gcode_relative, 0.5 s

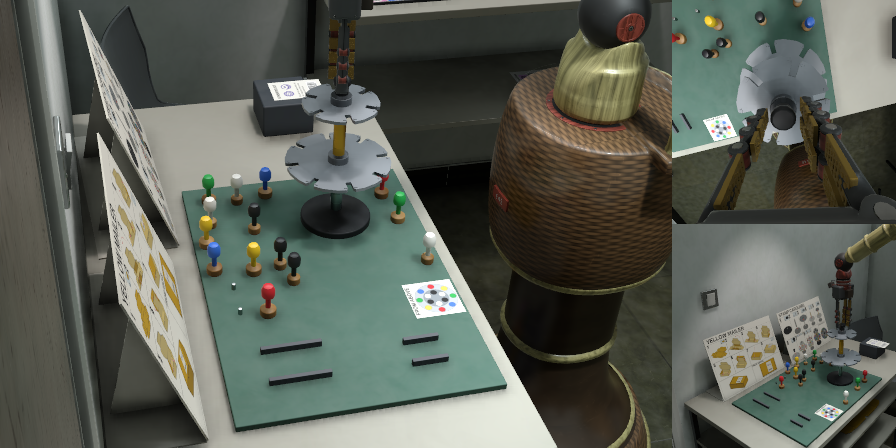R 536 -25 316, -1 0 -100, -29 -96 0, 39. Base. Camera 1054 1434 1146, -27 -76 -60, -95 31 4

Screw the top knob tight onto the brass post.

G91 G1 X0.2 Y0.4 Z-0.4 A-0.2 B0.0 C0.7 S27.4
